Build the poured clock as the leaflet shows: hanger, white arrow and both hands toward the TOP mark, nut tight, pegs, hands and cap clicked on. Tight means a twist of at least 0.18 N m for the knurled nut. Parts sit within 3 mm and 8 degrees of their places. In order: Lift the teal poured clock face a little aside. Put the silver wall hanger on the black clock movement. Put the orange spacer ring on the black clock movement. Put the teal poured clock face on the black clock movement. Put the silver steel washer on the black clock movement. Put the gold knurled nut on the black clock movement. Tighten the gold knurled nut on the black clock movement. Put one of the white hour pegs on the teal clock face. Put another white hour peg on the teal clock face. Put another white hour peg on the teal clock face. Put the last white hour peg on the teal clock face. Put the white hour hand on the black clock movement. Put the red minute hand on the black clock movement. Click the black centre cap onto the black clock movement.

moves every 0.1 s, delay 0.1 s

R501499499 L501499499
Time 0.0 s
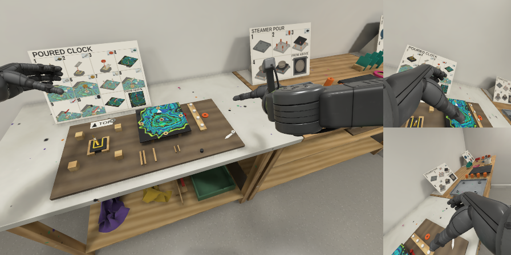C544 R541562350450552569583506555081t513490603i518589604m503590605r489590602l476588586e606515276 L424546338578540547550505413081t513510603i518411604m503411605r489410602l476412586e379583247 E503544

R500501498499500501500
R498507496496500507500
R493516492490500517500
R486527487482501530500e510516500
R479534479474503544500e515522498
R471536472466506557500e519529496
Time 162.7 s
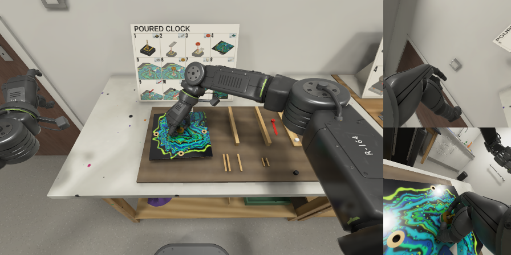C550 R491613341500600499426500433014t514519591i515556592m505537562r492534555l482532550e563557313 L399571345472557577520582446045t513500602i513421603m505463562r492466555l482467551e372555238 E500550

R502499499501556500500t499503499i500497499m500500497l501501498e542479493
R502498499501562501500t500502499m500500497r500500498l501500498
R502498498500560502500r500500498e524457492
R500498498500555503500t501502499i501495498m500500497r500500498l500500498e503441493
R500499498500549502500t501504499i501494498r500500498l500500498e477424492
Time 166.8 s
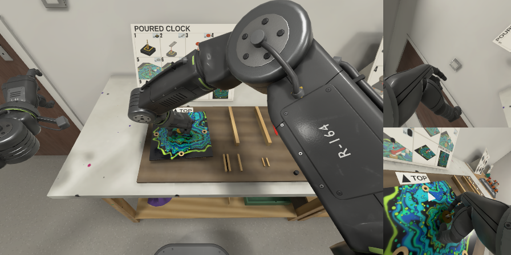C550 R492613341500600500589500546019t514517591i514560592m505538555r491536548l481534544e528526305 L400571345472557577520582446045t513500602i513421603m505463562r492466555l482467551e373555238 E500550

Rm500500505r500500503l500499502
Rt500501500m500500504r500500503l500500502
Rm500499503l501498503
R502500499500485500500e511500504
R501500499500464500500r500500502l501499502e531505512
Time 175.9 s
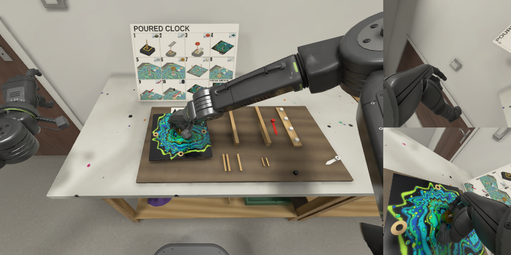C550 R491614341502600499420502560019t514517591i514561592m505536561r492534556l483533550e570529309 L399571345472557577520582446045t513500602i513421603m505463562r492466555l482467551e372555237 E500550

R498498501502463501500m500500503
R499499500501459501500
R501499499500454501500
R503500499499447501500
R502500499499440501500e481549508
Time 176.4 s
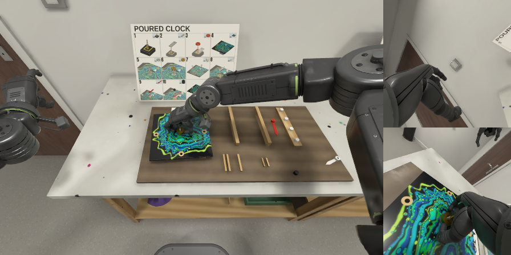C550 R491613341502600500400502507019t514517591i514561592m505537563r492534556l483533550e576541310 L399571345472557577520582446045t513500602i513421603m505463562r492466555l482467551e372555237 E500550

R501500499499435501500m500500499
R500499498500438501500
R500498498500456501500
R500499498500476501500
hold
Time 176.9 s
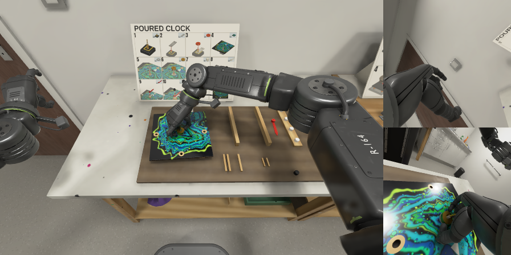C550 R491613341500600500424500435019t514517591i514561592m505537563r492534556l483533550e565556313 L399571345472557577520582446045t513500602i513421603m505463562r492466555l482467551e373555237 E500550

hold
hold
R501499499t500501500i500499500
Rt501505500i501495500
hold
Rt500502500i501495500
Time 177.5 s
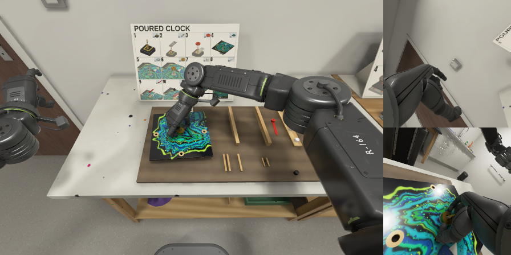C550 R491613341500600500427500432016t514519591i514559592m505537563r492534556l483533550e563557313 L399570345472557577520582446045t513500602i513421603m505463562r492466555l482467551e372555238 E500550

Rt499499499i500495500
Ri500499500
R501500499t500503499i500497499m500500499r500500499
Rt501508498i501495497m500500497r500500497l500500498
Rt501510497i501493496
Rm500500497
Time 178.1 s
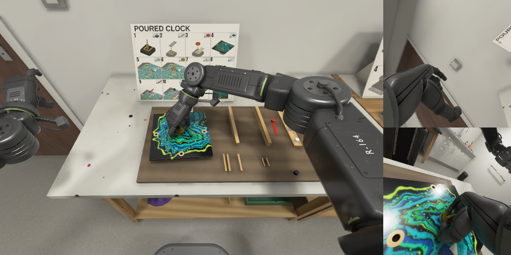C550 R491613341500600500427500432013t514520590i515555591m505537561r492534554l482533549e563557313 L399570345472557577520582446045t513500602i513421603m505463562r492466555l482467551e372555238 E500550

Rt501509498i502491497m500500497r500500498l500500498
Rr500500498
Rt500506498i501492497m500500497r500500498l501500498
R501499499500513499500t500504498i500495498r500500498l501501498e511495498
R501499499500534499500t500503499i500496499m500500497r500500498
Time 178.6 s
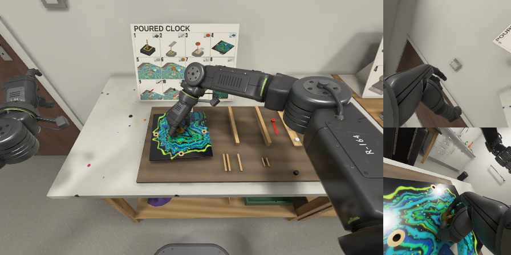C550 R491613341500600500427500432012t515521591i515555592m505537557r492534551l483533546e563557313 L399570345472557577520582446045t513500602i513421603m505463562r492466555l482467551e372555238 E500550

R501499500501552500500t500504498i501495498l500500498e539481494
R501499500501561501500t499503499i501496499m500501498r500501499l499500499
R501499499501561502500t499504498i501494498e527460492
R501499498500556502500i501493497r499501499l500501499e509447493
R500499498500551503500t500506498i501492497r499501499e481426492
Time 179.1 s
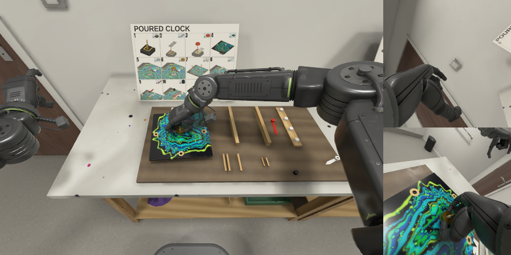C550 R491613342503600501400503498013t514521591i515556592m505538554r492534549l482534544e575548311 L399570345472557577520582446045t513500602i513421603m505463562r492466555l482467551e372555238 E500550

R501499498500543502500t501507497i501491496m500500499r500501498e462422490
R502498497500536502500t502508497l500501499e461438490
R503499497499530501500r500501499
R502499497500528500500
R502499498500529500500
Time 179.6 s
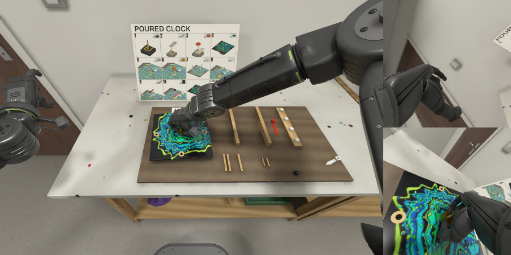C550 R492614341501600500415501552012t513522591i515555591m505538553r492536547l482535543e567523308 L399571345472557577520582446045t513500602i513421603m505463562r492466555l482467551e373555238 E500550

R502499499501539500500e506521506
R501499500502551500500
R501498500502561500500
R501498499503566500500
R501498498502567500500e457515508
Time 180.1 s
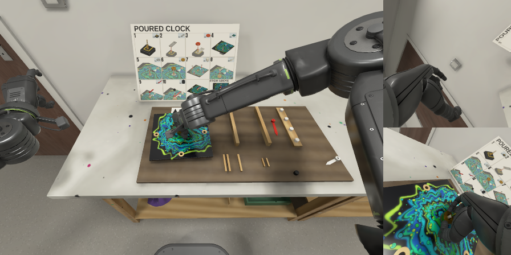C550 R492614341501600499462502593011t514523590i514555591m505538553r492536547l482535543e567530310 L399571345472557577520582446045t513500602i513421603m505463562r492466555l482467551e372555237 E500550

R501499498502568499500e443499502
R501498498502568499500e438496498
R501498497502568499500e432488491
R501498497501567498500e429485484
R501498497501565499500e429485479
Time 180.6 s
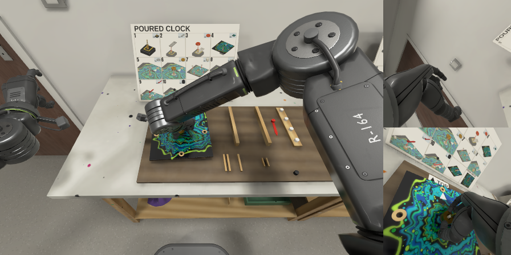C550 R492614341500600500554500584011t514523590i514555591m505538553r492536547l482535543e546531311 L399571345472557577520582446045t513500602i513421603m505463562r492466555l482467551e373555238 E500550

R499497497501548499500e446490481
R499497498501528500500
hold
hold
Rt500503499i501493498
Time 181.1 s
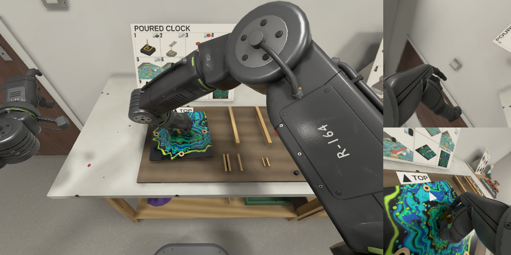C550 R492613341500600500589500546011t515523590i514555591m505538553r492536547l482535543e528527305 L400570345472557577520582446045t513500602i513421603m505463562r492466555l482467551e373555238 E500550

Rt500501499i501495498
Ri500497499
Rt500501500i500499500
R501499498t500499500i500500499
Ri500501499
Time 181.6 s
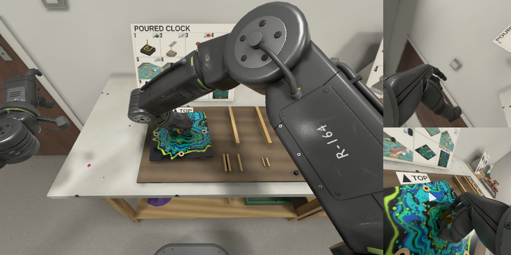C550 R492613341501600500589499546013t515522591i514557592m505538553r492536547l482535543e528527305 L400571345472557577520582446045t513500602i513421603m505463562r492466555l482467551e373555238 E500550

Rt500498499i500502499
Rt500497500i500502500
Rt499496500i499504500
hold
Ri500502500m500499504r500499504l500499501
Rm500498506r500499503l500498504
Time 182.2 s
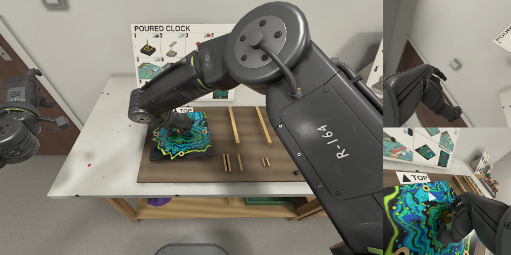C550 R492613341501600500589499546020t514517591i514561591m505538553r492536547l482535543e528527305 L400571345472557577520582446045t513500602i513421603m505463562r492466555l482467551e373555238 E500550

Rm500499506r500498506l500499503
Rm500500505r500499504l501499505
R501499499500490500500m500501504r500499504e506499502
R501500499500471500500e525502509
R501500499499452500500e546510517
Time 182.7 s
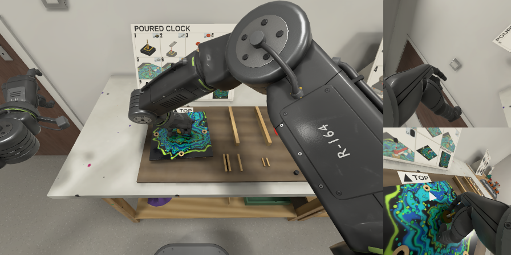C550 R492613341501600500586499551019t514517591i514561591m505537561r492534554l482533548e528527305 L400571345472557577520582446045t513500602i513421603m505463562r492466555l482467551e373555238 E500550

R501500498500440500500m500500501r500500501l500500501e559512518
R500498499500435501500
R500498498500434501500e559505508
R499499497500433501500e565516506
R500499498500433501500e567521503
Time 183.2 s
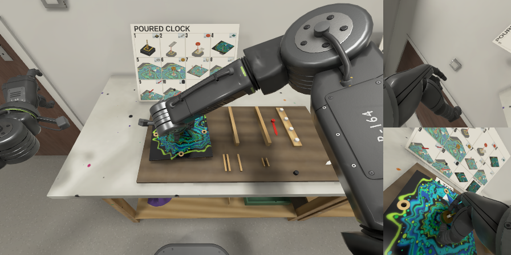C550 R492613341501600499510501600020t514517591i514561591m505537562r492534555l482533550e554530311 L400571345472557577520582446045t513500602i513421603m505463562r492466555l482467551e373555238 E500550

R501499499500433501500
R501499499500433501500e545502494
R501500499500437501500
R500500499500446501500
R500499499500455501500
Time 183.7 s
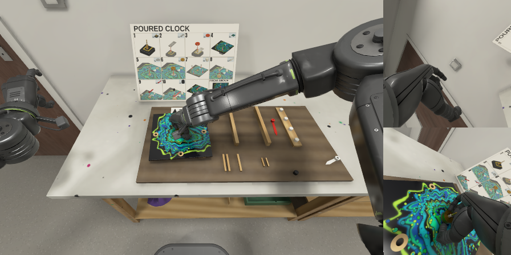C550 R491614341502600499433502574020t514517591i514561591m505537561r492534555l482533550e569532310 L399570345472557577520582446045t513500602i513421603m505463562r492466555l482467551e372555238 E500550

R499499500501462501500m500500502e498492498
R498499500501462501500
R498499500501460501500m500500503
R500499499499456501500
R502500499499449501500e508562506
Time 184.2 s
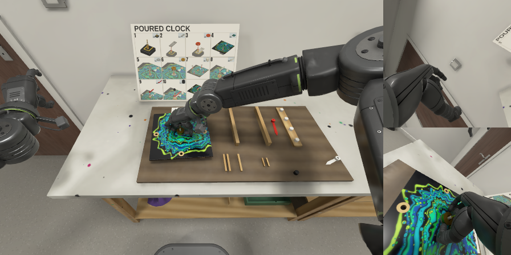C550 R491613341502600501403502525019t514517591i514561591m505536563r492534555l482533550e573534310 L399571345472557577520582446045t513500602i513421603m505463562r492466555l482467551e372555238 E500550

R502500498499442501500
R501500498499436501500e470543508
R500499498498435501500m500500499
R500499498498449501500
R500499498499470501500
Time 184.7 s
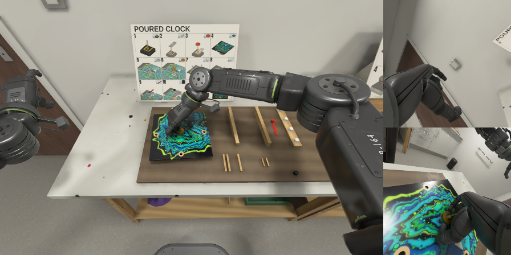C550 R491614341501600501416502446019t514517591i514561591m505536563r492534555l482533550e569555313 L399571345472557577520582446045t513500602i513421603m505463562r492466555l482467551e372555238 E500550

hold
R501499498
hold
hold
R501499499500500500500
hold
